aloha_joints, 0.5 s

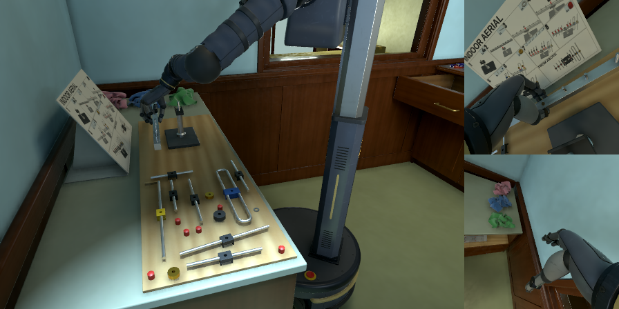R joints 15 121 -20 117 103 -40 21, 449 -442 1222, 0 0 -100, 100 0 0, 96, tips 15 -12 123, 21 106 124, 4 106 125, -13 107 122, -28 104 102. L joints 39 45 -65 98 17 -81 93, 540 290 889, 0 0 -100, -77 -64 0, 15, tips 15 -30 124, 24 -60 126, 6 -60 125, -10 -40 60, -21 -39 54. Torso joints 825. Base. Camera -166 1139 1298, 37 -80 -46, -91 -42 -1
[0.684, 0.792, -1.128, 1.712, 0.297, -1.422, 1.621, 0.15, 0.015, -0.030, 0.124, 0.024, -0.060, 0.126, 0.006, -0.060, 0.125, -0.010, -0.040, 0.060, -0.021, -0.039, 0.054, 0.257, 2.106, -0.341, 2.036, 1.794, -0.694, 0.375, 1.00, 0.015, -0.012, 0.123, 0.021, 0.106, 0.124, 0.004, 0.106, 0.125, -0.013, 0.107, 0.122, -0.028, 0.104, 0.102, 0.825, 0.000, 0.000, 0.000]

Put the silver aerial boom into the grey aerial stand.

[0.733, 0.783, -1.092, 2.023, 0.354, -1.765, 1.677, 0.00, 0.017, -0.051, 0.117, 0.022, -0.048, 0.122, 0.005, -0.051, 0.121, -0.011, -0.042, 0.057, -0.021, -0.040, 0.052, 0.257, 2.105, -0.341, 2.035, 1.795, -0.695, 0.373, 1.00, 0.015, -0.012, 0.123, 0.021, 0.106, 0.124, 0.004, 0.106, 0.125, -0.013, 0.107, 0.122, -0.028, 0.104, 0.102, 0.825, 0.000, 0.000, 0.000]
